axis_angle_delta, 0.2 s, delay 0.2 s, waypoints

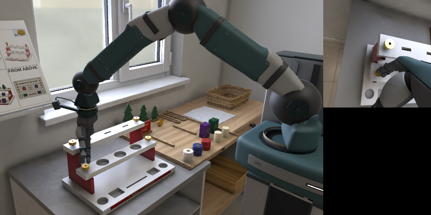R 348 -493 976, 35 49 -80, -46 -66 -60, 96, tips 15 -12 123, 24 106 124, 6 107 125. Base. Camera 763 197 1439, -70 -63 -35, -68 73 3

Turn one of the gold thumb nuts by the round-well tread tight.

position: -3.7 0.5 -0.1; rotation: 0.00 0.00 1.00 51.7; thumb: 0.0 0.0 0.0; middle: 0.0 0.0 0.0
base: 0.1 0.0 0.0
